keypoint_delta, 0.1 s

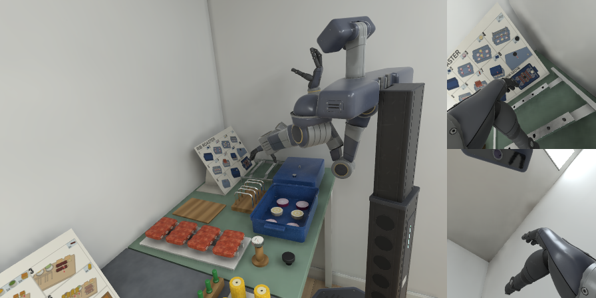R 361 64 1281, -54 -74 40, 66 -67 -34, 96, tips 15 -12 123, 21 106 124, 4 106 125, -13 107 122, -28 104 102. L 162 610 1465, -7 100 4, 88 8 -48, 96, tips 15 23 117, 21 -116 118, 4 -118 119, -13 -118 115, -28 -115 94. Base. Camera 694, -4 33 94, 99 13 0

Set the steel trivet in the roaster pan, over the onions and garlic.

R500500500500500500500500500t500500500i500500500r500500500 L500512497t500501500i500500500m500500500l500500500 B500500500
